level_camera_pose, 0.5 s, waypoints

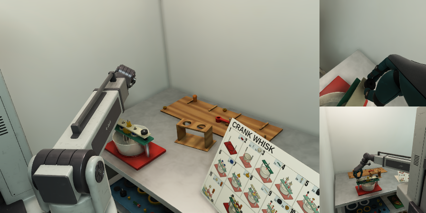R -289 675 1264, 0 100 0, -74 0 68, 22, tips 15 27 122, 23 63 123, 7 65 123, -8 29 64, -17 31 56. Base. Camera 1701, -5 47 88, 99 11 0
R428669566500600500426500568022t500500500i500500500m500500500r500500500l500500500 B500500500

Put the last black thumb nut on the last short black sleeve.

R428670566500600500426500568007t503514496i499493498m499493497r500500499l501500501
